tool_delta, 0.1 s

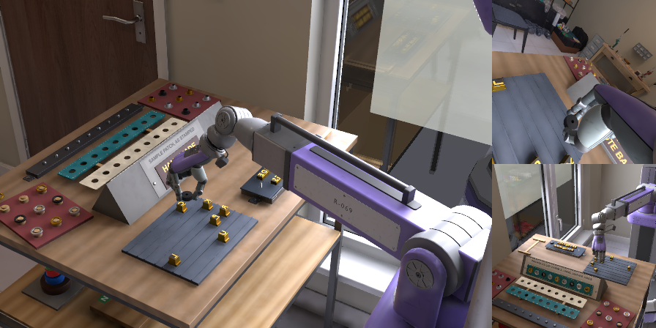R -133 938 1283, -1 100 0, -99 -1 10, 20, tips 15 28 122, 24 63 123, 6 64 123, -8 29 64, -17 31 57. Base. Camera 1021, 1 55 83, 100 -1 0

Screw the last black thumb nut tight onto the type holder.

R465457499501500491485t502516495i499493499m500494498r500500499l500500501 B500500500
